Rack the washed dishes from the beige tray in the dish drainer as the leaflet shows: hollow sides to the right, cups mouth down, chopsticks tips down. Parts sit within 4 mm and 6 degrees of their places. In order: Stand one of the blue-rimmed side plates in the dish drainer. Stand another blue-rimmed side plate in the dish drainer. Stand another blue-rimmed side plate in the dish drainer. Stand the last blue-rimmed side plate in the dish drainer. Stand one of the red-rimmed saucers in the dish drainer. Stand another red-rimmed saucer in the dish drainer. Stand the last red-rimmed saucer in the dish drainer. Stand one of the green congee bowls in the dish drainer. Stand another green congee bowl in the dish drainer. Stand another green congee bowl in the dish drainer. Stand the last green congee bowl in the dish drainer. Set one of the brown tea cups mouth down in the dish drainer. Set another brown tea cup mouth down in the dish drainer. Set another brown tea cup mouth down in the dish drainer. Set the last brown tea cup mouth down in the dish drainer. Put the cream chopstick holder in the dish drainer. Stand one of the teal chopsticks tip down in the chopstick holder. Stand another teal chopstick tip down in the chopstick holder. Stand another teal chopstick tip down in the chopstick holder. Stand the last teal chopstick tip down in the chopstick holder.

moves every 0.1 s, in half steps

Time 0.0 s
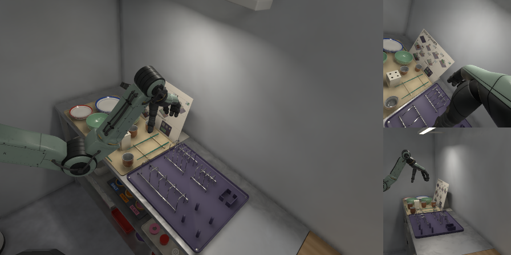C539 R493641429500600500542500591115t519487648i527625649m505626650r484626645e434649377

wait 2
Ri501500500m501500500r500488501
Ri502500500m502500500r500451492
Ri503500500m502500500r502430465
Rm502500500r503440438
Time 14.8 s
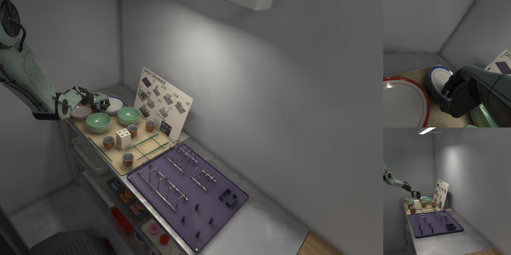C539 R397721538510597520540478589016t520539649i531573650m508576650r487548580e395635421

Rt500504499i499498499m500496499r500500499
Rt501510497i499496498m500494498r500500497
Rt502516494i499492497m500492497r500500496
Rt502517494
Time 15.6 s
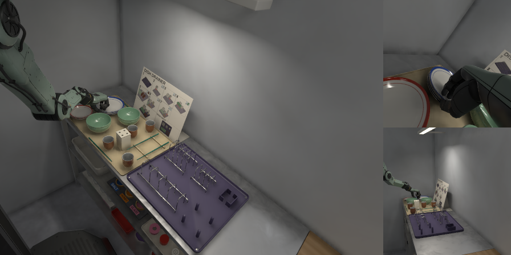C539 R397721537510597521540477589011t520541648i530570649m509573649r487548573e395635420

Rr500501497
hold
R502500501r500501497
hold
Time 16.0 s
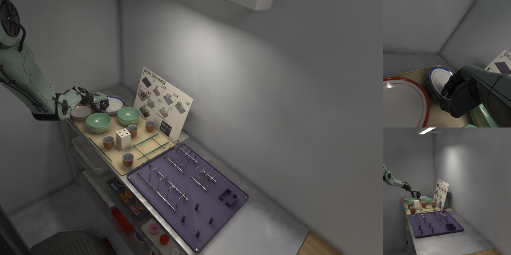C539 R397721537510597521540477589010t520541648i530570649m509572649r487550569e395635420

R501498503
R501496503r500502498
hold
R502498501
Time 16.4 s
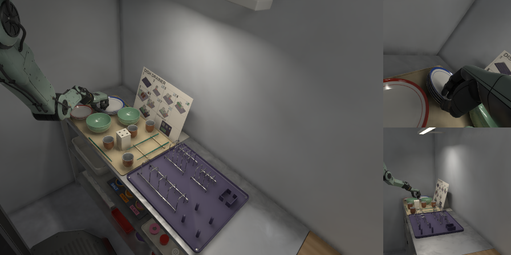C539 R397720538510597521540477589010t520542648i530570649m509572649r487552567e395635420

R502498501
R502496501
R501494503
R499490502
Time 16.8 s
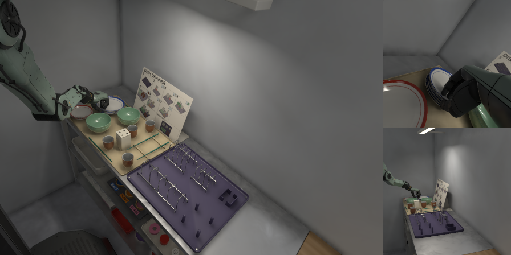C539 R397719538510597521540477589009t520543648i530570649m509572649r487552567e395636420

R500478500
R499466497
R497454496t500513496i500494499m499493498
R498446495
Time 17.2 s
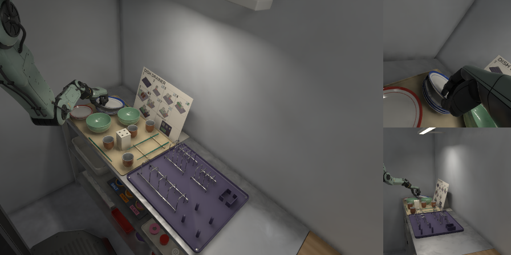C539 R397711537510597520540477589004t520546647i531569649m508569648r487552567e395638416

R500438500496500503500m499494498
R503432508491500505500t501511497i499493498
R509428519486500507500m500495498
R513428528483500508500i499494498
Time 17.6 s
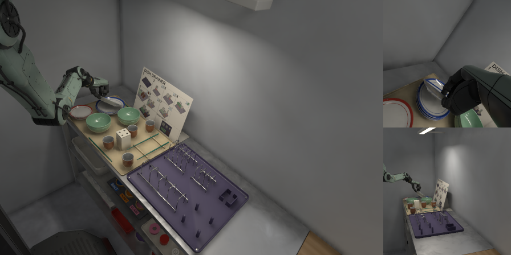C539 R398696539506599513541485590000t519549647i531568649m508568648r487552567e396638416

R516430536475500511500t501510497i498493498m500494498
R517432539470502512500
R515434534469502514500t501510496m499493497
R513440524468500516500t501511496i499492497
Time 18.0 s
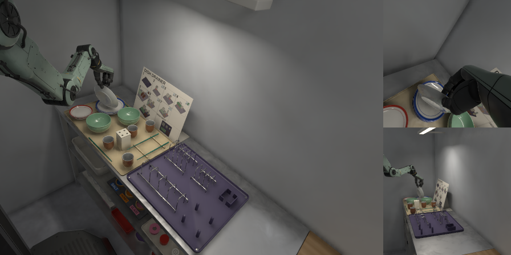C539 R401682546496600491542510590000t519549647i530568650m508568649r487552567e398627433

R519442511473504516500
R529448496477508516500
R540466477490514513500
R551480462499522511500
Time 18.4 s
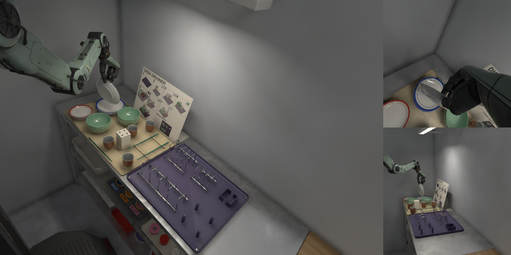C539 R407673543484597480547526584000t519549647i531567649m508568649r487552567e403620442

R565484446504530511500
R577480439508534512500
R582480432507536514500
R583478431505536513500
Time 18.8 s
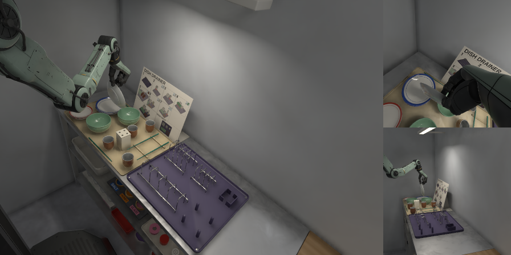C539 R424669530470595491565527571000t519549647i531567649m508568649r487552567e410629430

R582476432506534511500
R582476432508534512500
R582476432507534514500
R583474431505534513500
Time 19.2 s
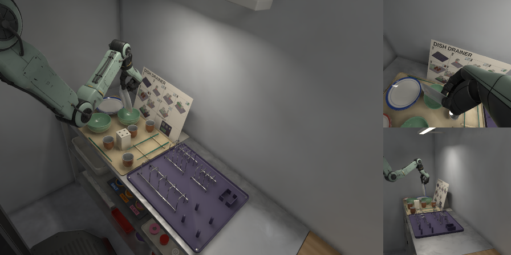C539 R441663515460592506579531554000t519549647i531567649m508567649r487552567e417636418

R583474431506534511500
R582476432506534511500
R580480432505534513500t502510496m500493497
R580480432507534514500
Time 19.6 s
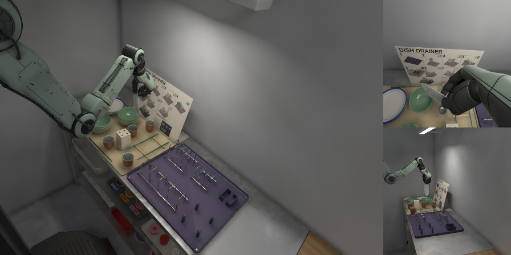C539 R459658501455587521587537533000t519548647i531567649m508567648r487552567e422639409

R581482430506534511500
R583482431506534511500
R581486430507534514500
R581488430507536514500
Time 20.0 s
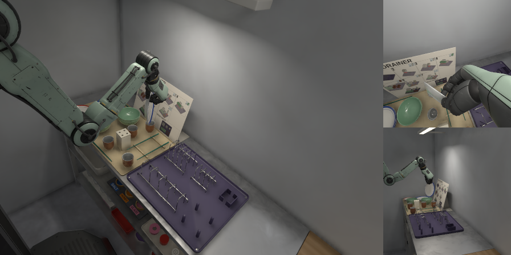C539 R477654486454580538588545512000t520548647i531567649m508566648r487552567e427640402

R579492431506536511500
R579498431506536511500
R579504431508536512500
R577506434508534512500
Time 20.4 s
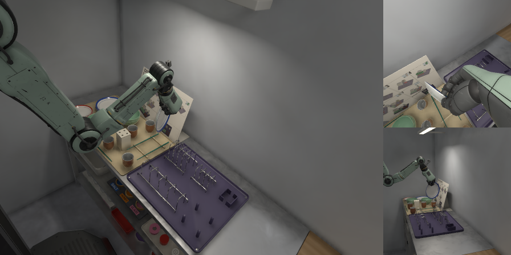C539 R495654471459573555584554490000t520548647i531567649m508566648r487552567e432641395

R566510443506530511500t502512496i498492497m499496498
R554512450505526509500
R547516456503524508500
R546518458503524508500
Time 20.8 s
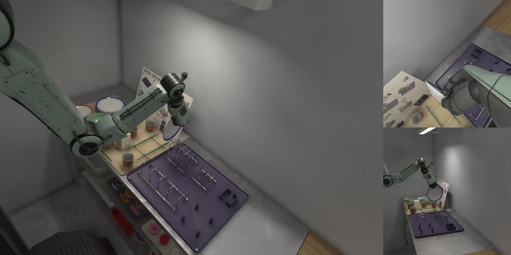C539 R508657461466568565576561476000t520548647i530567649m507566648r487552567e435641390

R540514466504520506500
R530512474503516504500
R516506485
R502502496500502500500
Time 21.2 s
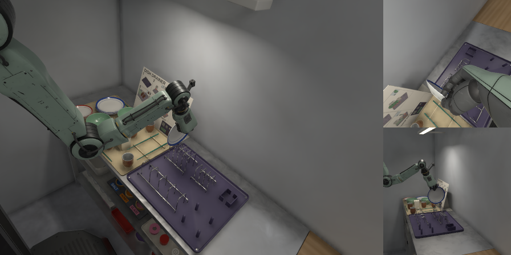C539 R514660456470566569571563470000t520547647i530567649m507566648r487552567e437641388

R497498501
hold
hold
hold
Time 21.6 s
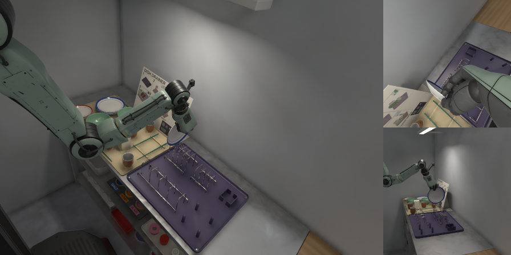C539 R514660456470566569571563470000t520547647i530567649m507566648r487552567e436641388

R497502512499502497500t501512496i499491497m500497499
R492506523496504494500
R489514524494504493500
R492520518494504495500
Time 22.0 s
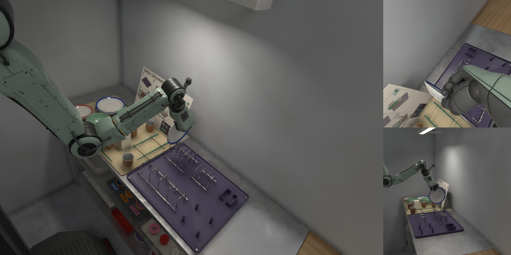C539 R512662460474570567573559466000t519547647i531566649m508566648r487552567e434641390

R498530508
R503538499
R505546494
R505550494
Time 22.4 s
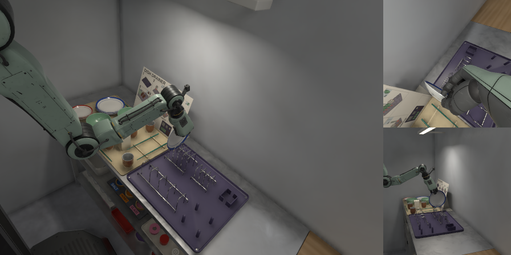C539 R513672460475570567573559465000t519547647i531566649m508566648r487552567e432642389

R502552496
R501550498
R501546498
R500540500
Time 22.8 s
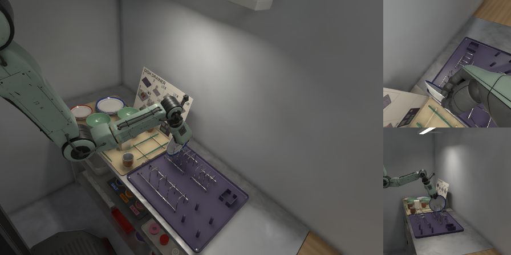C539 R513683460475570567573559465000t519547647i531566649m508566648r487552567e430643387

R498532499
R498522499
R498510499
hold
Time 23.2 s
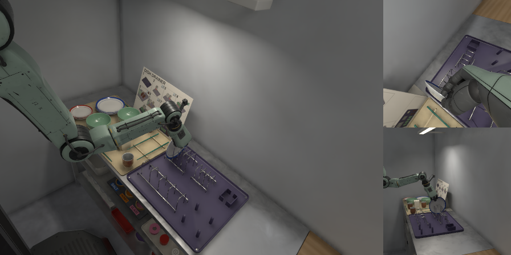C539 R513687460475570567573559465000t519547647i531566649m508566648r487552567e429643387

hold
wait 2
R500502500t501510497i499494498m500497500
Rt500503499i500498499m500499500
R502500501t500500499i500501500m500501500
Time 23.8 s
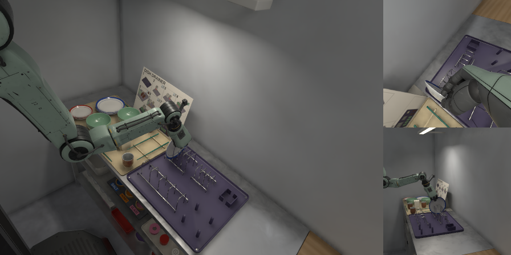C539 R513687460475570567573559465001t519546648i531566649m508566649r487552567e429643387

Rt500500499
R502500501t501500500i500501500m500501500
Rt500499500i500501500m500502500
Ri500502500m500502500
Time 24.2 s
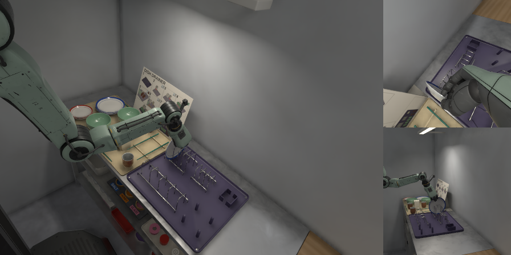C539 R513687460475570567573559465004t519545648i531568649m508568648r487552567e429643387

R500496500t500498500i500503500
R500490500m500501500r500499502
R500478500t500497501i500503501m500503501r500498506
R498466499t500497501m500504501
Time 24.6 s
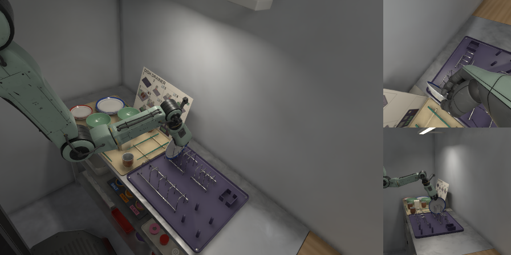C539 R513683460476570567573559465010t519542648i531572650m508571649r487550571e429643387

R498462499i500502500r500499506
R500466500t500498500r500499505
R502480501r500499505
Rr500499504
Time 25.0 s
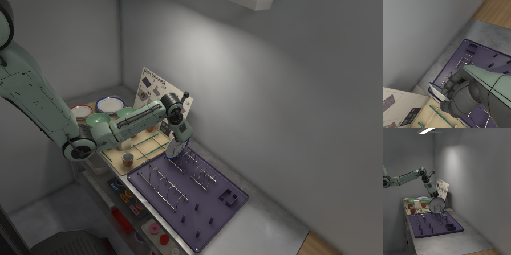C539 R513678460476570567573558465014t519540648i531573650m508573649r487549577e430643388

hold
hold
R483488512500492496500t501499500i500501500m500501500r500500501
R464476525498484490500t501498500i500502500m500502500
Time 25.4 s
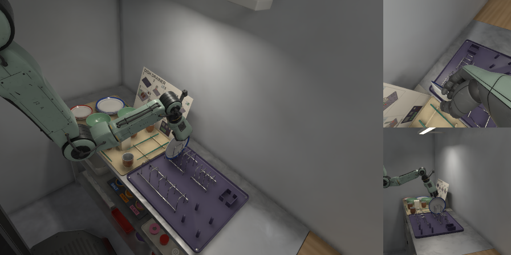C539 R511676462474571565576557468015t519539648i531573650m508573649r487549579e430643388

R443468537496478485500
R430464547496472480500t500498500i500502500m500502500
R425466551497470479500
R429476549496472480500t500498500m500502500
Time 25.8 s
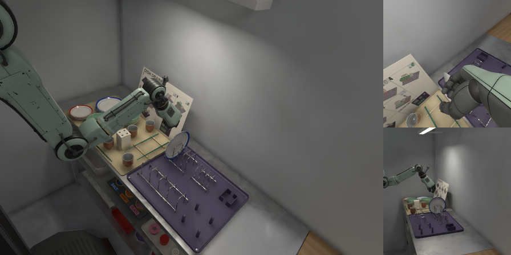C539 R496669472473578557589543483019t520537648i531576650m508575649r487549580e423645388

R441484541496476485500i500501500
R448490535497478488500t500498500i500502500
R439496542498476486500
R425498551498470481500t500498500i500502500m500502500
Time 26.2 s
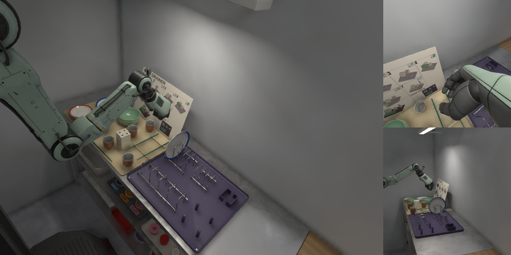C539 R482667481473583550595531500023t519535648i531577650m508577649r487549580e417646388

R412504561497466479500
R403512565496464476500t500498500i500502500m500503500
R402520565496464476500
R404526564498466477500t500498500i500502500
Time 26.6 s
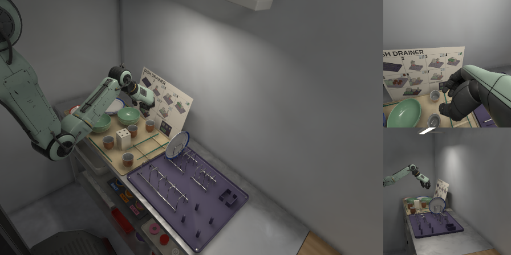C539 R461671494477589539596513525027t519533648i531579650m508580649r487549580e411646388

R407532563497466479500
R407538563497466479500
R407542563497466479500
R408548561497466479500
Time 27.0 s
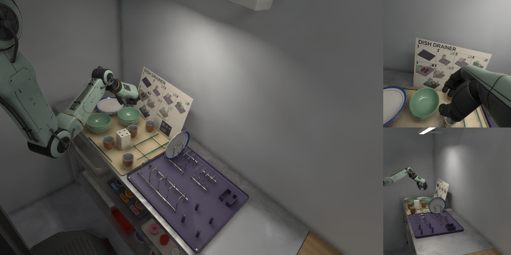C539 R440680508485594531587498549029t519532648i531580650m508580649r487549580e407646389

R411552558497466479500
R414554557497468479500
R416556558497468479500
R417560556497468479500
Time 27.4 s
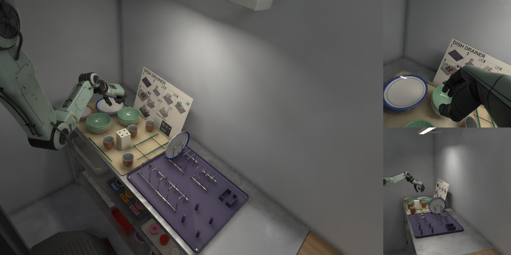C539 R421692521495597524570487570029t519532648i531580650m508580649r487549580e403645396

R421558551498470481500
R428556546497472483500
R443546537498478486500
R458536529499482488500
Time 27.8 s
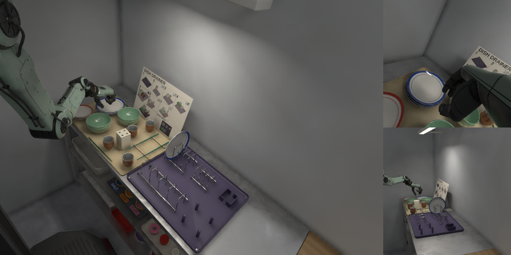C539 R406704530503598521553480582029t519532648i531580650m508580649r487549580e400643405

R459536527499482488500
R456540528499482488500
R464534525500486491500
R474524519500490496500
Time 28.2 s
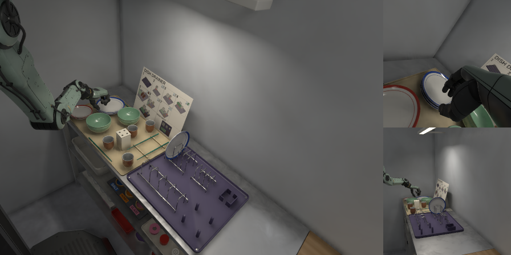C539 R398712535509597521541478588029t519532648i531580650m508580649r487549580e396639412

R487512509499494497500
hold
hold
hold
